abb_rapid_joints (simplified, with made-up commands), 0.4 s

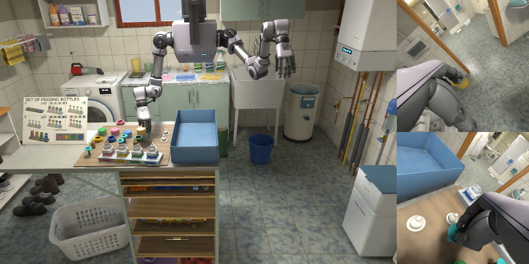R joints -3 12 116 21 -76 -11, 452 -289 102, 0 0 -100, 95 30 0, 6, tips 15 34 124, 21 57 126, 5 52 124, -12 41 57, -27 39 52. L joints 57 26 95 27 -114 3, 592 425 471, 0 0 -100, -100 0 0, 96, tips 15 12 123, 26 -105 124, 5 -106 125, -16 -106 122, -40 -102 103. Torso joints 788. Base. Camera 1923 54 851, -88 -2 -47, -1 100 -3
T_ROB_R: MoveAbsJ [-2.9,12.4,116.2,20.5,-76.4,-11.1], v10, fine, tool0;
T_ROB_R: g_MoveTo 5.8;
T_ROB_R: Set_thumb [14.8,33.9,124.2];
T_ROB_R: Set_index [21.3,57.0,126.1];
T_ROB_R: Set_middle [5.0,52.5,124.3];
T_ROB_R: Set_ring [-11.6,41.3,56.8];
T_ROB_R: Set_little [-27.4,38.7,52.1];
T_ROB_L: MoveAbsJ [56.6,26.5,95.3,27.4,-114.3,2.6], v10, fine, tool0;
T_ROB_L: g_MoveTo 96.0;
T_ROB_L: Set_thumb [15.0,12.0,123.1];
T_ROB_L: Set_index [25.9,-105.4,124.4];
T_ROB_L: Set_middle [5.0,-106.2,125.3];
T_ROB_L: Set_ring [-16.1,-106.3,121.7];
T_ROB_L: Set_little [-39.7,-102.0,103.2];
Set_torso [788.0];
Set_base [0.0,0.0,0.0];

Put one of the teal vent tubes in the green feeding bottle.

T_ROB_R: MoveAbsJ [15.6,9.2,102.0,13.5,-80.6,-5.6], v300, fine, tool0;
T_ROB_R: g_MoveTo 0.0;
T_ROB_R: Set_thumb [16.6,44.5,121.0];
T_ROB_R: Set_index [20.3,48.5,123.1];
T_ROB_R: Set_middle [5.0,51.5,123.7];
T_ROB_R: Set_ring [-11.6,43.3,55.6];
T_ROB_R: Set_little [-27.5,39.9,50.7];
T_ROB_L: MoveAbsJ [56.6,26.5,95.3,27.5,-114.3,2.6], v10, fine, tool0;
T_ROB_L: Set_thumb [15.0,11.9,123.1];
Set_base [0.1,0.0,0.0];
